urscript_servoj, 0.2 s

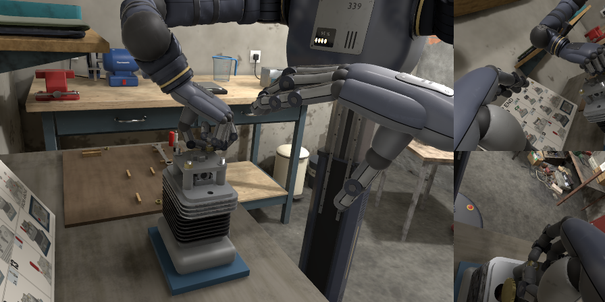R joints 82 28 -92 84 120 -78 -84, 468 -55 1052, 0 -1 -100, -70 71 -1, 0, tips 18 38 104, 19 60 106, 7 43 66, -9 40 59, -21 40 54. L joints 52 36 -27 64 120 -87 -73, 593 195 1167, 3 -64 -76, -3 76 -65, 96, tips 15 12 123, 21 -106 124, 4 -107 125, -13 -107 121, -28 -103 103. Torso joints 830. Base. Camera 895 335 1286, -72 -58 -36, -65 76 7
servoj([1.4270, 0.4879, -1.6108, 1.4678, 2.0970, -1.3542, -1.4664]) # right
rq_move(255) # right
set_thumb([0.018, 0.038, 0.104]) # right
set_index([0.019, 0.060, 0.106]) # right
set_middle([0.007, 0.043, 0.066]) # right
set_ring([-0.009, 0.040, 0.059]) # right
set_little([-0.021, 0.040, 0.054]) # right
servoj([0.9110, 0.6254, -0.4664, 1.1194, 2.1020, -1.5154, -1.2754]) # left
rq_move(0) # left
set_thumb([0.015, 0.012, 0.123]) # left
set_index([0.021, -0.106, 0.124]) # left
set_middle([0.004, -0.107, 0.125]) # left
set_ring([-0.013, -0.107, 0.121]) # left
set_little([-0.028, -0.103, 0.103]) # left
set_torso([0.830])
set_base([0.000, 0.000, 0.0000])

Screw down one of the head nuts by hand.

servoj([1.4352, 0.6318, -1.6412, 1.6591, 1.9858, -1.0345, -1.0022]) # right
set_thumb([0.019, 0.042, 0.102]) # right
set_index([0.019, 0.056, 0.104]) # right
set_middle([0.007, 0.043, 0.063]) # right
set_ring([-0.010, 0.042, 0.057]) # right
set_little([-0.021, 0.040, 0.052]) # right
servoj([0.9140, 0.6204, -0.4690, 1.1049, 2.0996, -1.5189, -1.2833]) # left
set_thumb([0.016, 0.012, 0.123]) # left
set_middle([0.004, -0.106, 0.125]) # left
set_little([-0.028, -0.105, 0.103]) # left
set_torso([0.831])
set_base([0.000, 0.000, -0.0001])
